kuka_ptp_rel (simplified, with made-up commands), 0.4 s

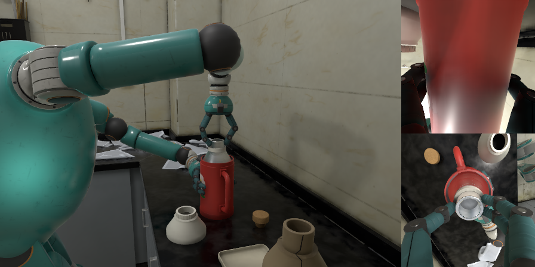R joints 100 63 -81 99 100 -84 -92, 488 -192 248, -2 0 -100, -85 52 2, 39, tips 0 -28 145, 12 29 146, -12 29 146. L joints 62 10 -55 47 -41 48 -14, 487 -194 97, -6 -98 -17, 100 -6 0, 103, tips 0 60 146, 12 -60 147, -12 -59 147. Torso joints 464. Base. Camera -47 -880 471, 55 81 -22, 83 -56 0

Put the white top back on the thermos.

R: PTP_REL {A1 1.26, A2 0.62, A3 0.97, A4 0.27, A5 1.23, A6 -1.72, A7 0.11}
R: GRIP(67.7)
R: SET_thumb({thumb_x 0.0, thumb_y -15.0, thumb_z 0.0})
R: SET_index({index_x 0.0, index_y 14.0, index_z 0.1})
R: SET_middle({middle_x 0.0, middle_y 13.8, middle_z 0.1})
L: PTP_REL {A1 -0.04, A2 0.02, A3 -0.01, A4 0.06, A5 -0.01, A6 -0.03, A7 0.00}
L: GRIP(88.0)
